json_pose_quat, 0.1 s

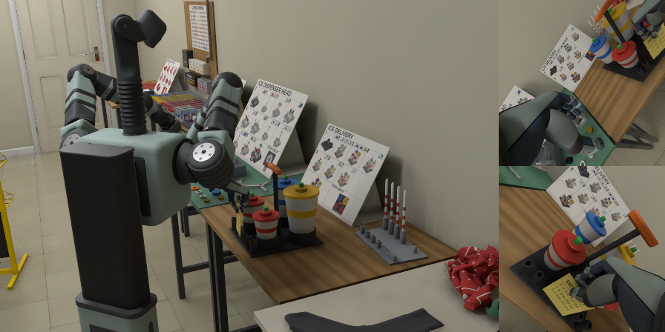R 395 -117 117, 2 0 -100, 68 -73 1, 0, tips 12 33 104, 20 44 105, 4 43 105, -8 36 47. L 534 142 228, 2 1 -100, -64 77 -1, 54, tips 13 -6 104, 18 -72 106, 3 -73 105, -10 -73 102. Base. Camera -1095 -905 813, 85 42 -31, 43 -90 -5
{"right": {"position": [0.395, -0.117, 0.117], "rotation": [0.001, 0.930, 0.367, 0.010], "gripper": 0.000, "thumb": [0.012, 0.033, 0.104], "index": [0.020, 0.044, 0.105], "middle": [0.004, 0.043, 0.105], "ring": [-0.008, 0.036, 0.047]}, "left": {"position": [0.534, 0.142, 0.228], "rotation": [0.013, -0.341, 0.940, -0.001], "gripper": 0.054, "thumb": [0.013, -0.006, 0.104], "index": [0.018, -0.072, 0.106], "middle": [0.003, -0.073, 0.105], "ring": [-0.010, -0.073, 0.102]}, "base": [0.000, 0.000, 0.000]}

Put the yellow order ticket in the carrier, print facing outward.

{"right": {"position": [0.395, -0.118, 0.116], "rotation": [0.005, 0.927, 0.375, 0.012], "thumb": [0.013, 0.049, 0.098], "index": [0.018, 0.037, 0.102], "middle": [0.005, 0.034, 0.100]}, "left": {"rotation": [0.013, -0.341, 0.940, 0.000], "index": [0.018, -0.073, 0.106], "ring": [-0.010, -0.072, 0.102]}}
